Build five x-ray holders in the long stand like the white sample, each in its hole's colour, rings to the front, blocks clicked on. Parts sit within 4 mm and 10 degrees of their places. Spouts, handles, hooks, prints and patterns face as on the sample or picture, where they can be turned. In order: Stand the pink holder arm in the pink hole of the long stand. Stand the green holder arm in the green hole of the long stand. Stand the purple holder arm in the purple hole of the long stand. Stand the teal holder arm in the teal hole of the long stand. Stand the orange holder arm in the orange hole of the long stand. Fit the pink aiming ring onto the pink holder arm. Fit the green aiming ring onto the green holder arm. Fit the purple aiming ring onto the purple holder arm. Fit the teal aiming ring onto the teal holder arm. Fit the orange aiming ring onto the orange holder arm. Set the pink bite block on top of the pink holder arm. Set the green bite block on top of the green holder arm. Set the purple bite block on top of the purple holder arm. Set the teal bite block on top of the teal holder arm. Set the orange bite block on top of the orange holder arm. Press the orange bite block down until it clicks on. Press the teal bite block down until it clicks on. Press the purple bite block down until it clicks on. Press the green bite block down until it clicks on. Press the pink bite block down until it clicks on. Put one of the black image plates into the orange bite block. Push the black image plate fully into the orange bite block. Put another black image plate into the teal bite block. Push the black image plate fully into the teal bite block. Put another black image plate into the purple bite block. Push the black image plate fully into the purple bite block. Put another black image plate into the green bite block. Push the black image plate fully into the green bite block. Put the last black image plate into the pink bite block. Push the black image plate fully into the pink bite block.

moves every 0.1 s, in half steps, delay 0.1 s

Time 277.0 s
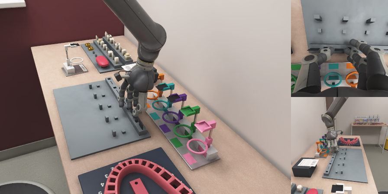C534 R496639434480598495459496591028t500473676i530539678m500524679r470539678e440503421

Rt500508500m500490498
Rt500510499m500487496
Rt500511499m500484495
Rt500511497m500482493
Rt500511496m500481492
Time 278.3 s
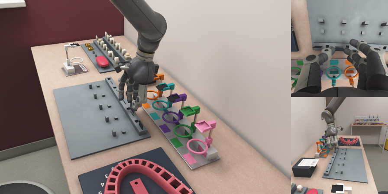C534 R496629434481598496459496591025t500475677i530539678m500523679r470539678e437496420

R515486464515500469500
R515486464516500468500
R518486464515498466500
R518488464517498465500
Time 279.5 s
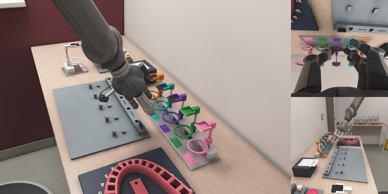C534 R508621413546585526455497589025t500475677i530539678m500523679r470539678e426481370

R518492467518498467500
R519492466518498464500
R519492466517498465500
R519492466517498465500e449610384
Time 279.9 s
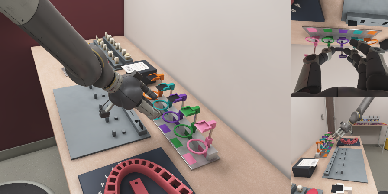C534 R513618406564568535454498589025t500475677i530539678m500523679r470539678e420495342

R519492466518500464500e441626390
R521494465518500464500
R523496468516498468500e441634427
R528504484512498476500e471602464
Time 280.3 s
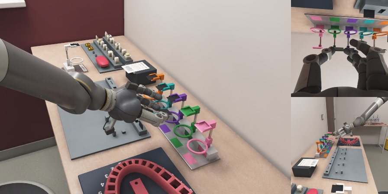C534 R518615399579545542453499588025t500475677i530539678m500523679r470539678e408520319

R530508500508500484500
R524508505504500489500
R513506500
hold
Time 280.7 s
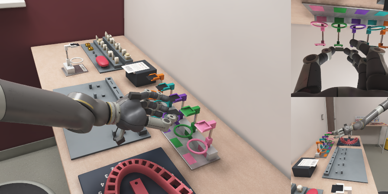C534 R524616397584531545452500588025t500475677i530539678m500523678r470539678e404536314

hold
hold
hold
R504506502502502499500
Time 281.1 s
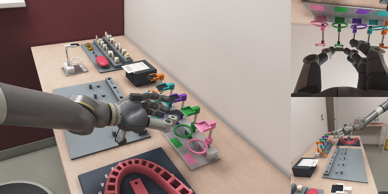C534 R524616397584530545452500588025t500475677i530539678m500523678r470539678e404537314

R509510506502504499500
R514508509502504499500
R516504508
R516500508
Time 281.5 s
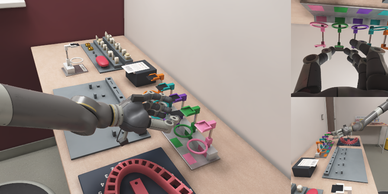C534 R526617398585529544454499589025t500475677i530539678m500523678r470539678e406539316

R517498510
R519500508
R519500508
R519498508
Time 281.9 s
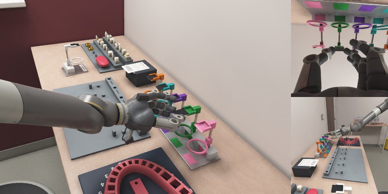C534 R530617400585529544454499589025t500475677i530539678m500523678r470539678e410539318

R519500508
R512500506
hold
hold
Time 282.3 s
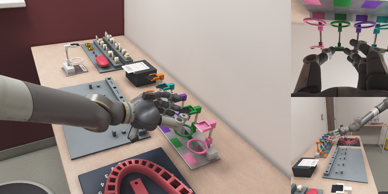C534 R533617401585529544454499589025t500475677i530539678m500523678r470539678e413540320

hold
Rt500485499m500510500
Rt500476498m500514500
Rt500477497m500515499
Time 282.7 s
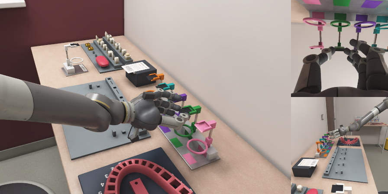C534 R533617401585529544455499589027t500473677i530539678m500523678r470539678e413540320

Rt500489499m500508500
Rt500505500m500498500
Rt500511501m500495500
Rt500511501m500495500
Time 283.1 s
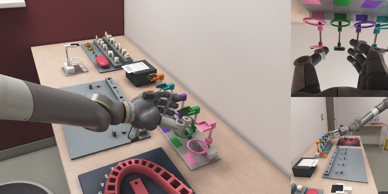C534 R533617401585529544455499589058t500455675i530539678m500536678r470539678e413540320

Rt500508500m500497500
hold
hold
R474498489498510501500
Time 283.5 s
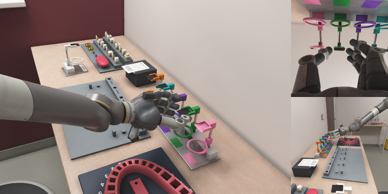C534 R533617401585529544455499589042t500466676i530539678m500531678r470539678e413540320

R454498475498516504500t500501500e486462491
R467500459497512502500e474478482
R498502454
R521504467
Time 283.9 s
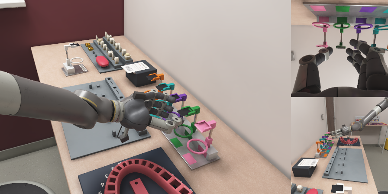C534 R527617396588531536462500592041t500467676i530539678m500531678r470539678e410535318

R527500490
R525498507
R521498512
R513500508
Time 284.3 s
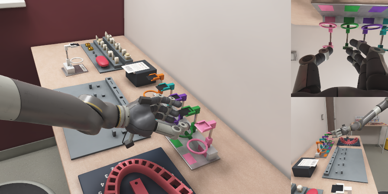C534 R532617393588531536462500592040t500467676i530539678m500531678r470539678e410536318

hold
hold
R500500500m500500501
hold
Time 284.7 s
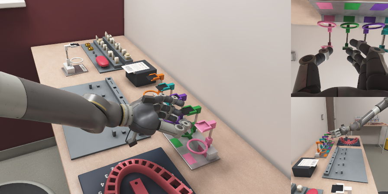C534 R534617394588531536462500592040t500467676i530539678m500531678r470539678e412536319

R503500500
hold
R503500500m500500499
hold
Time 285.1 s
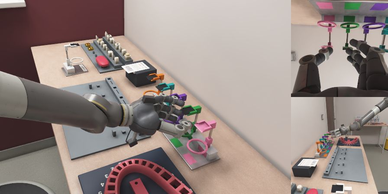C534 R534617394588531536462500592040t500467676i530539678m500530678r470539678e412536320

R501500502m500501498
hold
Rm500502500
Rm500501501
R486496495500500503500m500500501
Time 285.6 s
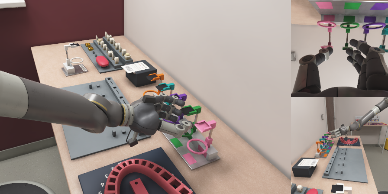C534 R534617394588531536462500592040t500467676i530539678m500531677r470539678e412536320

R460488487498500507500m500499502
R451488491494500515500m500499501
R467496502490500527500
R484506515488498534500
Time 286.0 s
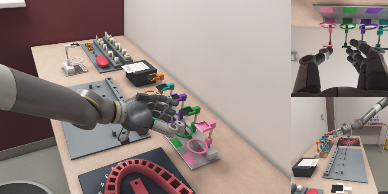C534 R527616392586536535462500592040t500467676i530539678m500531679r470538678e410527319

R489508518486498535500
R488506517485498536500
R488504514485498536500
R489504516485500536500
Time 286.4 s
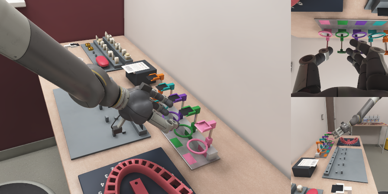C534 R524618395573560532460499592040t500467676i530539678m500531679r470539678e419503335

R490506517486500538500
R490506517485500536500
R488506517485498536500
R489506518485498536500
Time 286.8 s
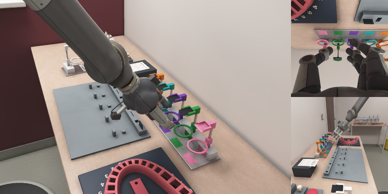C534 R521620398554580525460499592040t500467676i530539678m500531679r470539678e426487359

R490506517485500536500
R490508517485500536500
R490508517485498536500e526512593
R489510516485498536500
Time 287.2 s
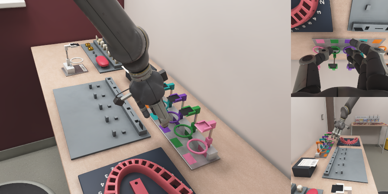C534 R518622402531594516459498591040t500467676i530539678m500531679r470539678e431483380

R489510516485500536500
R489512516485500536500
R489514516485498536500
R487516520485498536500
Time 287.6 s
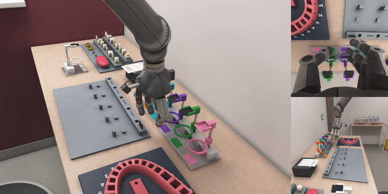C534 R515623405505600506459496591040t500467676i530539678m500531679r470539678e437490395

R481520524485498536500
R471528531487498530500
R461536541491500522500
R465530536496500511500
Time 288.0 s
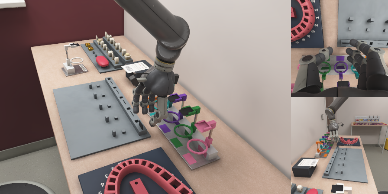C534 R510628410480598496459496591040t500467676i530539678m500531679r470539678e443503405

R482514519498500504500
hold
hold
hold
